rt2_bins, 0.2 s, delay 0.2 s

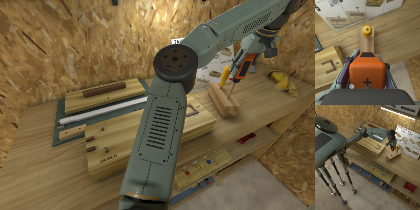R 558 -556 220, 24 -10 -97, -37 -93 0, 42. Base. Camera 233 -36 475, 68 -32 -66, -42 -91 0

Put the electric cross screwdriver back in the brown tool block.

0 127 128 119 128 128 128 187 128 128 128
